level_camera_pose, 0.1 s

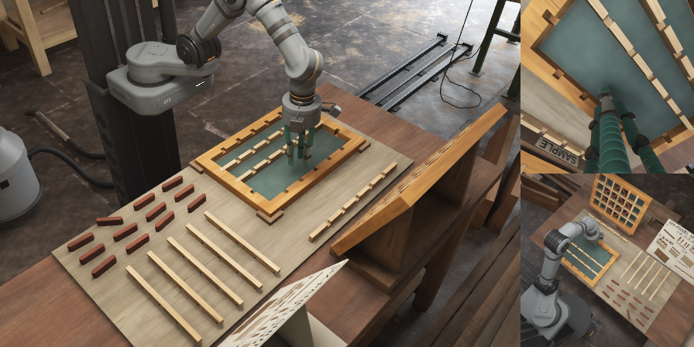R 113 889 989, 2 100 -2, -72 3 70, 30. Base. Camera 963, 0 69 72, 100 -1 0
R528722497502600498428503570030 B500500500

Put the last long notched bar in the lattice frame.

R538722488505600495429508570030
